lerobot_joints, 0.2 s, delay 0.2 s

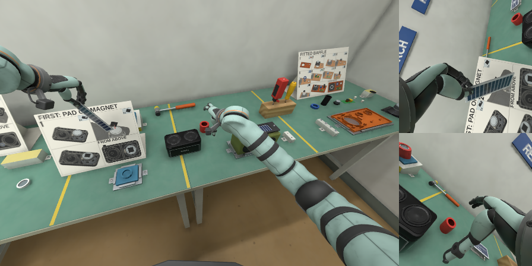R joints 55 22 -32 89 38 -72 55, 641 -24 148, 33 18 -92, 89 28 37, 81, tips 13 -23 96, 18 102 96, 3 103 97. L joints 60 95 -37 109 93 -70 36, 539 395 306, 23 25 -94, -94 31 -15, 0, tips 13 -34 104, 18 -44 105, 3 -44 106. Torso joints 236. Base. Head 2 37. Camera 151 4 563, 71 2 -70, 3 -100 0
{"right_j1.pos": 55.4, "right_j2.pos": 21.7, "right_j3.pos": -32.5, "right_j4.pos": 88.9, "right_j5.pos": 38.1, "right_j6.pos": -71.5, "right_j7.pos": 55.0, "right_grip.pos": 100, "right_thumb_x.pos": 12.6, "right_thumb_y.pos": -23.2, "right_thumb_z.pos": 95.6, "right_index_x.pos": 17.7, "right_index_y.pos": 102.2, "right_index_z.pos": 96.2, "right_middle_x.pos": 3.4, "right_middle_y.pos": 102.7, "right_middle_z.pos": 97.4, "left_j1.pos": 59.9, "left_j2.pos": 95.3, "left_j3.pos": -36.7, "left_j4.pos": 109.5, "left_j5.pos": 92.8, "left_j6.pos": -69.9, "left_j7.pos": 35.7, "left_grip.pos": 0, "left_thumb_x.pos": 12.8, "left_thumb_y.pos": -33.7, "left_thumb_z.pos": 104.2, "left_index_x.pos": 18.4, "left_index_y.pos": -44.4, "left_index_z.pos": 104.6, "left_middle_x.pos": 3.1, "left_middle_y.pos": -44.2, "left_middle_z.pos": 105.5, "t1.pos": 235.7, "forward.pos": 0.0, "left.pos": 0.0, "turn_left.pos": 0.0, "pan.pos": 1.5, "tilt.pos": 36.9}

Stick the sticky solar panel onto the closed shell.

{"right_j1.pos": 58.0, "right_j2.pos": 17.3, "right_j3.pos": -34.8, "right_j4.pos": 84.3, "right_j5.pos": 37.6, "right_j6.pos": -73.3, "right_j7.pos": 57.2, "right_grip.pos": 100, "right_thumb_x.pos": 12.9, "right_thumb_y.pos": -24.4, "right_thumb_z.pos": 94.8, "right_index_x.pos": 17.6, "right_index_y.pos": 102.2, "right_index_z.pos": 96.2, "right_middle_x.pos": 3.4, "right_middle_y.pos": 102.5, "right_middle_z.pos": 97.9, "left_j1.pos": 55.7, "left_j2.pos": 92.3, "left_j3.pos": -37.5, "left_j4.pos": 120.0, "left_j5.pos": 77.3, "left_j6.pos": -67.8, "left_j7.pos": 67.1, "left_grip.pos": 0, "left_thumb_x.pos": 13.0, "left_thumb_y.pos": -48.6, "left_thumb_z.pos": 98.2, "left_index_x.pos": 17.3, "left_index_y.pos": -36.6, "left_index_z.pos": 101.5, "left_middle_x.pos": 3.6, "left_middle_y.pos": -38.9, "left_middle_z.pos": 103.1, "t1.pos": 238.0, "forward.pos": 0.0, "left.pos": 0.1, "turn_left.pos": 0.0, "pan.pos": 1.6, "tilt.pos": 36.9}
